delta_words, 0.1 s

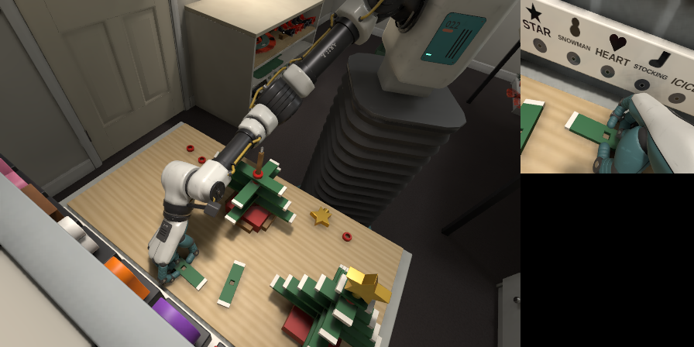R -114 626 210, 28 94 -21, -59 0 -81, 13, tips 18 27 107, 18 65 108, 6 43 70, -10 40 62, -21 40 56. Base. Camera 637, 8 77 64, 99 -11 0

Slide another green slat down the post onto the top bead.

R right 2 up 12 away 2 close 13t501512495i502487494m500500497r500500497l500500498 B500500500
